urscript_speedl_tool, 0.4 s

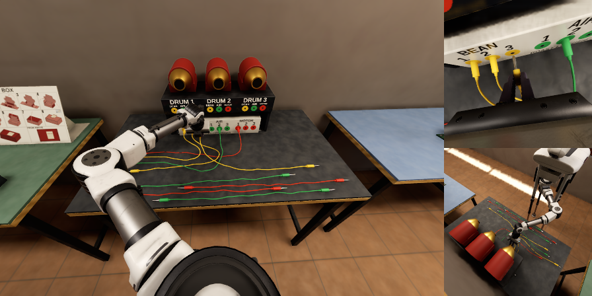R -117 532 657, -2 87 49, 100 -1 5, 13. Base. Head -4 44. Camera 1381, 0 69 72, 100 0 0

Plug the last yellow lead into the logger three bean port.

speedl(in_tool([0.043, -0.001, 0.025, 0.00, 0.00, 0.00]), a=5)
rq_move(255)
set_base([0.000, 0.000, 0.000])
set_head([0.00, 0.00])
